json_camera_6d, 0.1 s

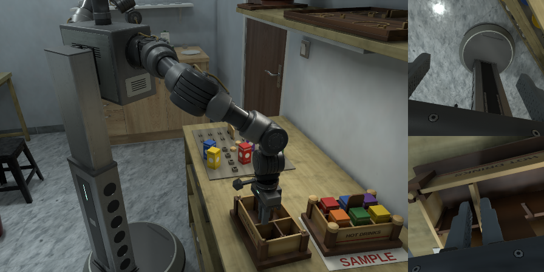R 185 256 938, 2 89 45, -25 -43 86, 13. L -340 -392 1565, 2 89 46, 76 28 -58, 110. Base. Camera 770, -2 -89 -46
{"right": {"position": [0.185, 0.256, 0.938], "rotation": [-0.967, 0.136, -0.215, -0.254, -0.433, 0.865], "gripper": 0.013}, "left": {"position": [-0.340, -0.392, 1.565], "rotation": [0.646, -0.362, 0.672, 0.763, 0.279, -0.584], "gripper": 0.110}, "base": [0.000, 0.000, 0.000]}

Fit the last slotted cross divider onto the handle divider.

{"right": {"position": [0.181, 0.225, 0.936], "rotation": [-0.962, 0.145, -0.230, -0.271, -0.431, 0.861], "gripper": 0.020}, "left": {"position": [-0.340, -0.392, 1.565], "rotation": [0.646, -0.362, 0.672, 0.763, 0.278, -0.584], "gripper": 0.110}, "base": [0.000, 0.000, 0.000]}
